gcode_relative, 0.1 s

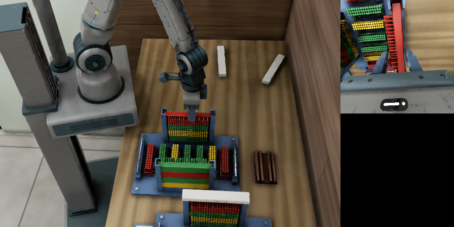R 345 -193 969, 0 0 -100, 25 97 0, 42. Base. Camera 166 -1020 1928, 8 65 -75, 98 -18 -4

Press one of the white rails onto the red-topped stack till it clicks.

G91 G1 X7.1 Y13.2 Z3.6 A0.1 B-0.8 C3.4 S41.6
